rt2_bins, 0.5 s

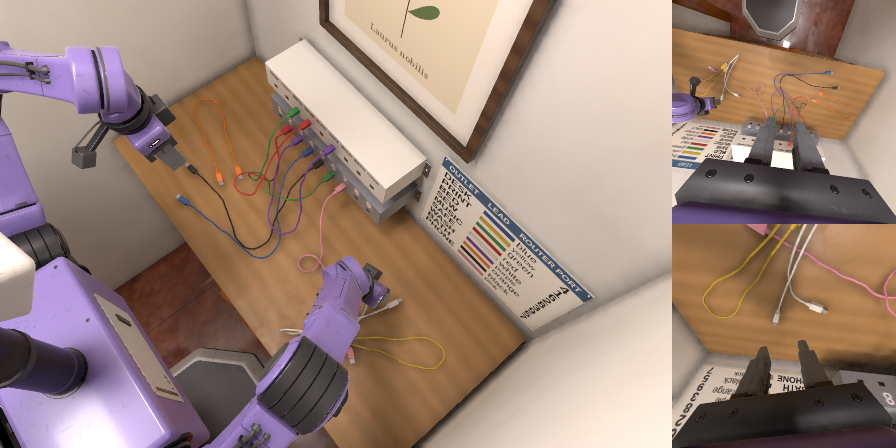R 563 -125 154, 40 -8 -91, -21 96 -17, 40. L 352 200 528, 17 0 -99, 0 100 0, 27. Base. Camera 290 -302 1220, 26 31 -91, 78 -63 1

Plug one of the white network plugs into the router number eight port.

0 152 112 137 159 111 71 148 128 128 128 128 128 128 181 128 128 128
